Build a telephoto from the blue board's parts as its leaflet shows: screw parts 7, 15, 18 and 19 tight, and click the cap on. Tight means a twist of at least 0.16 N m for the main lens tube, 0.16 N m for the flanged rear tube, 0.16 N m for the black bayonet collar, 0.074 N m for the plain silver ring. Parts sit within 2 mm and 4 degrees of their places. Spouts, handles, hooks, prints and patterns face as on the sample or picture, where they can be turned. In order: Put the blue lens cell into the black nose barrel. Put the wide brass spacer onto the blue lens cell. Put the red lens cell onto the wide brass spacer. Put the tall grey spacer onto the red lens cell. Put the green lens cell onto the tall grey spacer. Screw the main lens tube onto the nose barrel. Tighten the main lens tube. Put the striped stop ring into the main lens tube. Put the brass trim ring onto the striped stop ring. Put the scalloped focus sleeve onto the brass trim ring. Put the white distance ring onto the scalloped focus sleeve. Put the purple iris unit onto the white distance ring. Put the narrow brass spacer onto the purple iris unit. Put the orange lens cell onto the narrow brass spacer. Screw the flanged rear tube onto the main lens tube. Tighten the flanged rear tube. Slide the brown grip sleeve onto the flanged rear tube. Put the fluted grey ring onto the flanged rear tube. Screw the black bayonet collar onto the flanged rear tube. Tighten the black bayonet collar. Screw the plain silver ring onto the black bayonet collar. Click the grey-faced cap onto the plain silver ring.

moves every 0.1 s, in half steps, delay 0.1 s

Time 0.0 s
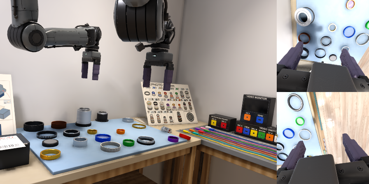C505 R514517454500600500566500425094e494474367 L438517520500600500566500425094e399481442

hold
R500506500 L500506500
R500518500e500518500 L500518500e500518500
R500530500e500534500 L500530500e498534501
R500530500e503536500 L500530500e498536501
R500518500e501520502 L500518500e500520500
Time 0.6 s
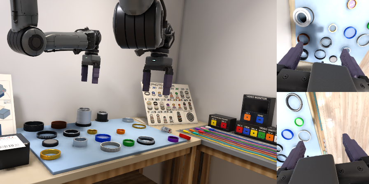C505 R514522454500600500566500425094e494480367 L438523520500600500566500425094e399487442

hold
L500500500
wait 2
R500506474 L503512478
R500514444 L508526451
R498522416 L510540424
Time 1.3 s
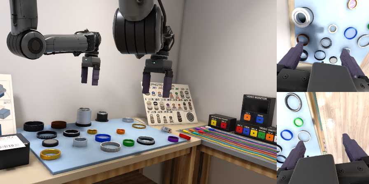C505 R514524451500600500566500425094e494483362 L438525517500600500566500425094e398488437

R498524406 L512540415
R499526400 L515540408
R500526399 L515540405
R500526399 L514536403
R500526399 L514534403
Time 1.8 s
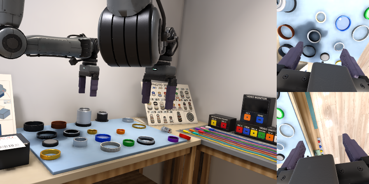C505 R514530424500600500566500425094e490489335 L442536493500600500567500425094e388489419

R500526399 L514532403
R500526399 L515528405
R500526399 L514524403
R499526400 L514522401
R499526400 L516518399
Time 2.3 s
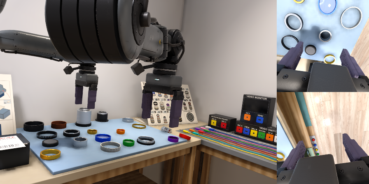C505 R513538396500600500566500425094e479487310 L446544466500600500567500425094e375485410

R500526399 L515514402
R500526399 L515510402
R499524404 L515508402
R499520417 L512506417
R500516434 L511502439
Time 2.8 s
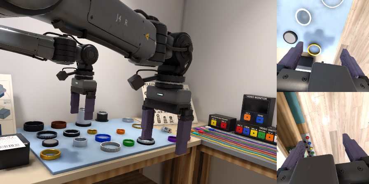C505 R513544369500600500566500425094e457479298 L450547439500600500567500425094e364481419

R502510466 L507500467
R500504490
L502498499
hold
L500500500
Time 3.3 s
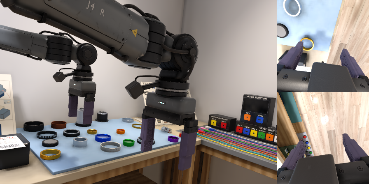C505 R513546362500600500566500425094e452477298 L451547432500600500567500425094e364481421

R501500502
hold
B501499502
B503498506
B507496512
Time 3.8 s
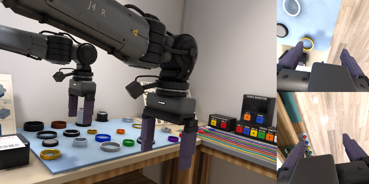C505 R513546362500600500567500426094e453477298 L451547432500600500567500426094e364481421

B511493519
B514490526
B517488533
B521487539
B525485545
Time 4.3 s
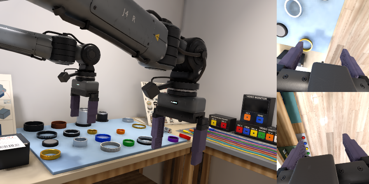C505 R522546371500600500574500432094e471477302 L453547435500600500574500432094e369481414

B528483550
B530481555
B532480560
B535479564
B538477568
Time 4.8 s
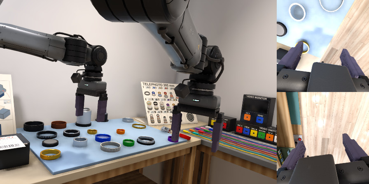C505 R539546394500600500586500449094e505477316 L458547442500600500586500449094e381481404

B540476572
B542475576
B543475578
B544474580
B545473581
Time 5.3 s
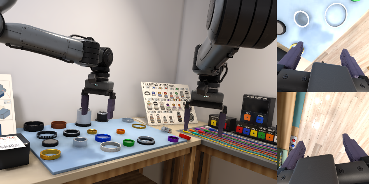C505 R554546430500600500597500476094e544477347 L463547453500600500597500476094e400481394

B546473582
B546473583
B546473583
B546474582
B545474582
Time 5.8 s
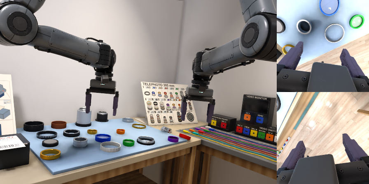C505 R557546473500600500600500507094e574477390 L464547466500600500600500507094e422481390

B544474580
B543474577
B541475574
B540477572
B538478568
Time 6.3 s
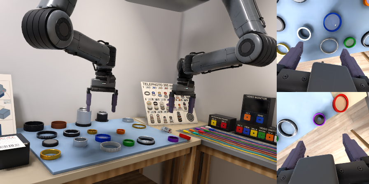C505 R548546512500600500593500536094e588477438 L461547478500600500593500537094e443481393

B535479564
B532480559
B529482553
B526484548
B523485543
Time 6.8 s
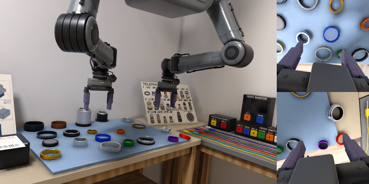C505 R533546540500600500582500557094e589477474 L456547487500600500582500557094e457481399

B520487537
B517489531
B513491525
B509494518
B506496511
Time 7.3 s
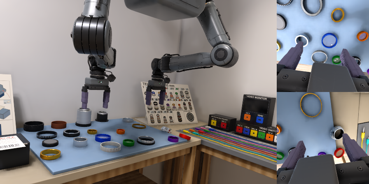C505 R523546553500600500575500566094e587477493 L452547490500600500575500567094e464481404

hold
hold
hold
hold
hold
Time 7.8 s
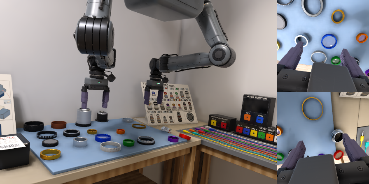C505 R521546554500600500574500567094e587477494 L452547491500600500574500567094e464481404

hold
Re497498492
hold
Re493498488
hold
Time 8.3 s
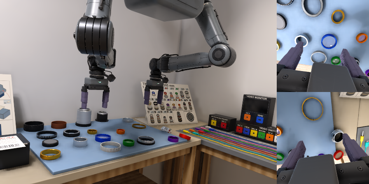C505 R521546554500600500574500567094e586476492 L452547491500600500574500567094e465481404

Re487500487
hold
Re484502492
hold
Re481506495 L500500500500500500492
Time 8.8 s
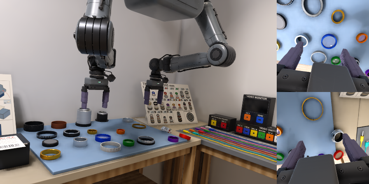C505 R521546554500600500574500567094e583477490 L452547491500600500574500567094e465481404

R505504496500494503500 L506510498
R514508492501486504500 L512524499
R531516484502478509500 L526548498
R547524476501470514500 L537570499500502500500
R556532467499466516500e518468458 L542582495
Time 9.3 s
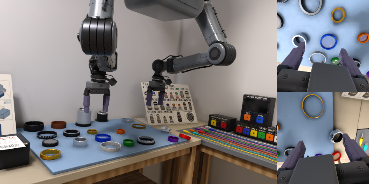C505 R526549552495600501565503576094e583473483 L456555490500600500574500567086e471482406

R560536464499466516483e538468478 L542586495
R566536467499464516500e548468491 L533570500
R565534463498464514500 L519548498
R561536461497464515500 L506526498
R563536464495464514500
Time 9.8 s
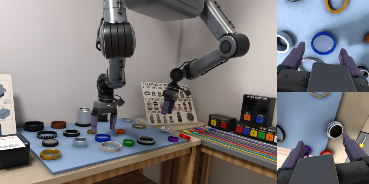C505 R543558541481598495534511593085e596464481 L464574490500600500574500567086e480482410

R563536464495464514500
R562538462494464515500
R562538462493464513500
R556536467491464512500e528496536
R540530474493470511500
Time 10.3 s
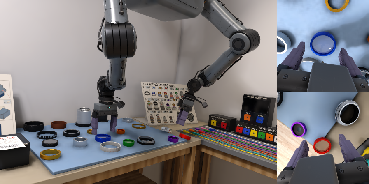C505 R560569531472594481498519598077e608460490 L464574490500600500574500567086e480482410

R525524483495478506500
R512514493497486502500
R504504499498494501500
hold
hold
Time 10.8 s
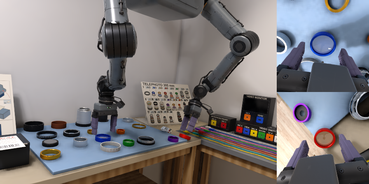C505 R565573528471592474483522596077e609461494 L464574490500600500574500567086e480482410

R500500500 L498512501500502500500
L498522504
L500524503
L501522502
L500514500
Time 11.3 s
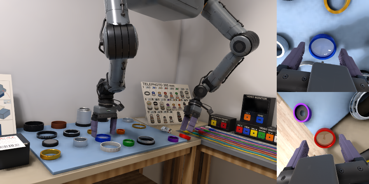C505 R565573528471592474483522596077e609461494 L464578490500600500575500566086e481482413

hold
hold
L500498500500500500470
L500500500
hold
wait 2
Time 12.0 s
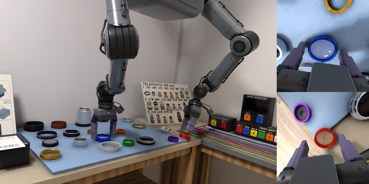C505 R565573528471592474483522596077e609461494 L464579490500600500575500566074e481483413

hold
hold
hold
L507486502500504500500
L520472503500510500500
L548466506500514500500
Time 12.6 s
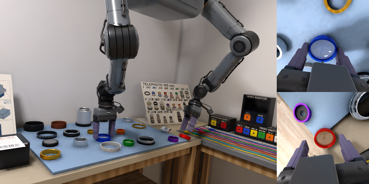C505 R565573528471592474483522596077e609461494 L465577490500600500576500564069e480482411

L576466510500518500500
L595474512500522500500
L599484510500522500500
L601492510500520500500
L603498512499520498500
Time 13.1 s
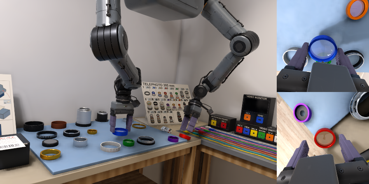C505 R565573528471592474483522596077e609461494 L488571493500600500587500549069e472485414

L601502513499522498500
L593504512500520500500
L569510507500516500500
L544512504502512499500
L520506503
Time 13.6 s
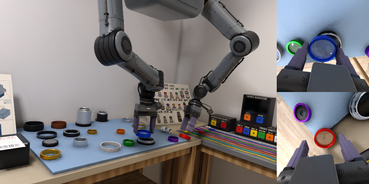C505 R565573528471592474483522596077e609461494 L511572495499600500594501533069e477486424

hold
hold
hold
L498502501
L498506504497500500500
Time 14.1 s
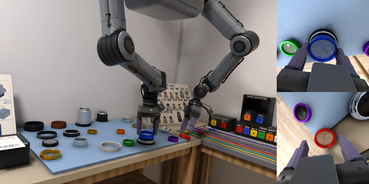C505 R565573528471592474483522596077e609461494 L513573496500600501595500532069e477486424

L500506503
L500506503500500500500
L500510500
L500512500
L500512500
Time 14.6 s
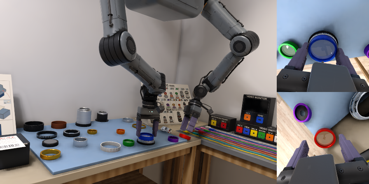C505 R565573528471592474483522596077e609461494 L513576496500600500595500532070e479486424

L500514500500500500513
hold
L500502500
hold
hold
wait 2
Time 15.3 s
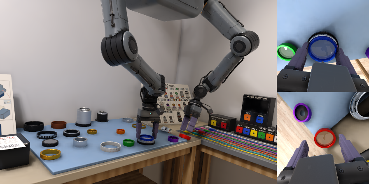C505 R565573528471592474483522596077e609461494 L513577496500600500595500532069e480486425

hold
hold
hold
L500484500500494500500
L494466495500486500500
L473454481500478500500
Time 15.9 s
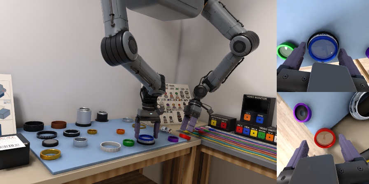C505 R565573528471592474483522596077e609461494 L512575496500600500594500535083e479486423

L448454462500472500500
L428466447500468500500
L419478441500468500500
L415488436498468501500
L415494436498468501500
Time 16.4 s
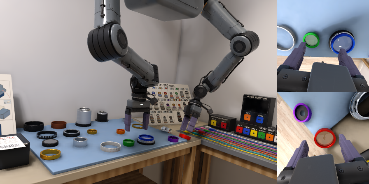C505 R565573528471592474483522596077e609461494 L496566484501600500581499559083e471481405

L417500438500470500500
L417504438501470502500
L414506438501468502500
L415506439500468500500
L414508438500470500500
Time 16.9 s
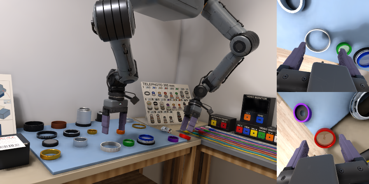C505 R565573528471592474483522596077e609461494 L472566467501600500559500581083e484468388

L412510439501470502500
L413512436500468503500
L413514436498468501500
L415514436500470500500
L414516438500470500500
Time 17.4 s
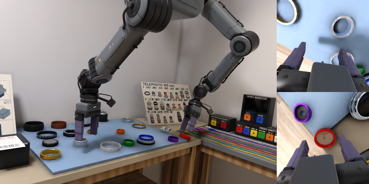C505 R565573528471592474483522596077e609461494 L449569449500600500533500594083e503465397

L415518436498468501500
L422518442498470501500
L443518456500476500500
L464516473500482500500
L482508486
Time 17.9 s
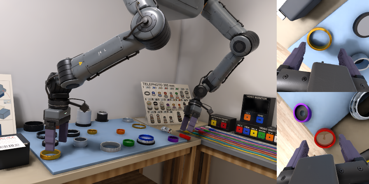C505 R565573528471592474483522596077e609461494 L429574435501600500507500600083e501474411

L492502496
hold
hold
L499512498
L497524500500498500500
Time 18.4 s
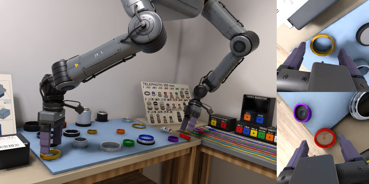C505 R565573528471592474483522596077e609461494 L428575434500600500505500600083e500474410

L497526502
L498522501
L499514498
hold
L500500500
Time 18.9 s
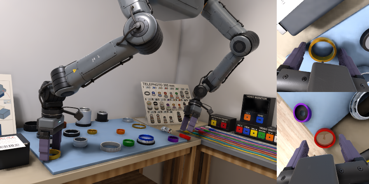C505 R565573528471592474483522596077e609461494 L427581434500600500504500600083e497476410

L503500500500500500470
hold
L500500500
hold
hold
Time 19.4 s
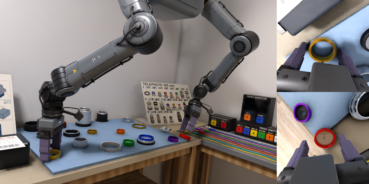C505 R565573528471592474483522596077e609461494 L427581434500600500504500600066e497476410

hold
hold
hold
L508490507e507494489
L519476515e519486488
L543470533e534476489
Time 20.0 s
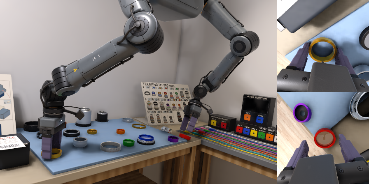C505 R565573528471592474483522596077e609461494 L429578435500600500504500600065e499474409

L565470548e542466483
L578474556e538464473
L580478557e523466467
L580482562e509474465
L580486562e496482468
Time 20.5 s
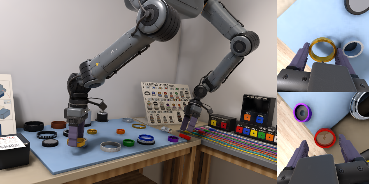C505 R565573528471592474483522596077e609461494 L450572450500600500504500600065e506466401

L582488560e489492476
L582488560e483502485
L584490559e482512496
L581492559e485518509
L582494560e492520526
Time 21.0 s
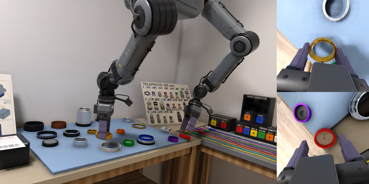C505 R565573528471592474483522596077e609461494 L473569467500600500504500600065e502467398

L582496560
L582496560
L580498562
L582500560
L583502562e499524554
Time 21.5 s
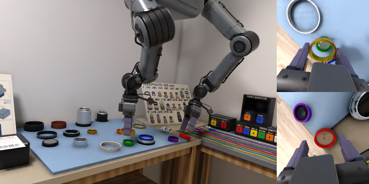C505 R565573528471592474483522596077e609461494 L495568483500600500504500600065e506471411

L580506562e474536551
L570512555e468536550
L552516538e475524540
L533518523e482514526
L515512509e491508512
